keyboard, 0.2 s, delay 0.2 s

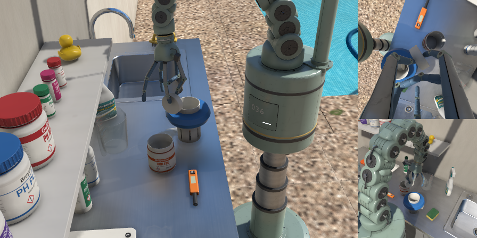R -62 769 1244, 5 98 -20, -87 14 47, 121, tips 0 -14 191, 33 -11 197, 59 81 191, -51 70 192, 37 12 115. Camera 1008, -3 57 82, 100 5 0

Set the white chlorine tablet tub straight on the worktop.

> a19 f16 s29 i2 q6 l2 x1
